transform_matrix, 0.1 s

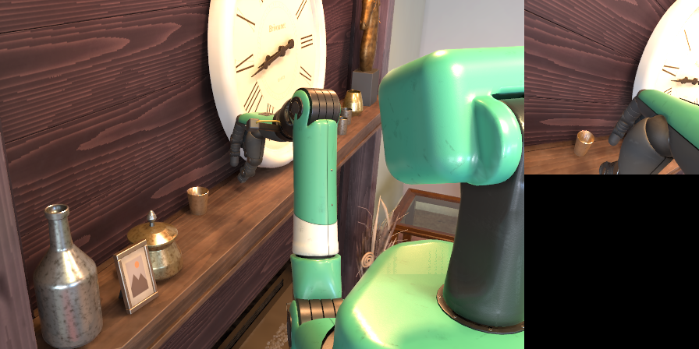R 584 -523 153, 39 -4 -92, 74 -58 34, 15, tips 21 33 153, 23 83 154, 9 54 93. Camera -2 390 580, 47 -80 -38, -86 -51 1
matrix: 0.551 0.739 0.388 0.584 0.812 -0.582 -0.043 -0.523 0.194 0.339 -0.921 0.153; gripper: 0.015; thumb: 0.021 0.033 0.153; index: 0.023 0.083 0.154; middle: 0.009 0.054 0.093

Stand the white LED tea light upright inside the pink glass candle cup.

done
